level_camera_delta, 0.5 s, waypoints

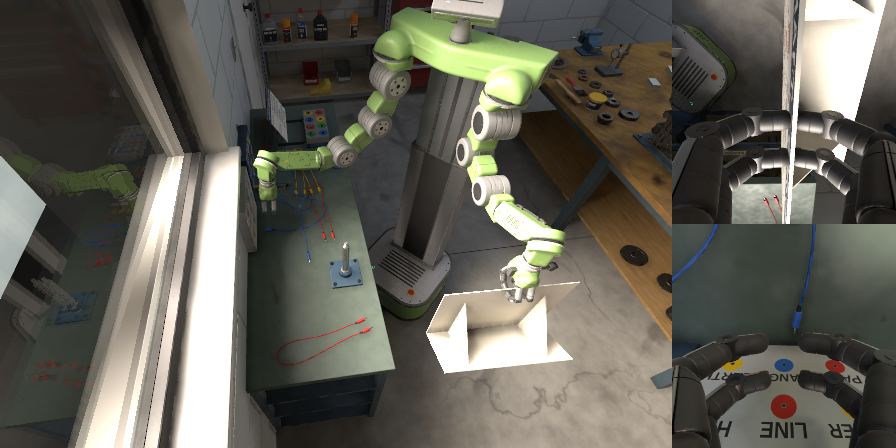R -286 1130 993, -12 99 -2, 19 1 -98, 23, tips 18 -19 131, 18 19 130, -18 19 130, -18 -19 130. L 531 1009 546, 0 100 -1, 10 -1 -100, 0, tips 18 13 129, 18 -2 128, -18 -2 129, -18 13 130. Base. Camera 1250, -1 78 63, 100 1 0

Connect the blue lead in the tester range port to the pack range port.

R506547480502502486499t500500500i500501500m500500500r500500500 L500499500500500500500t500490493i500516486m500517484r500482488 B500500500
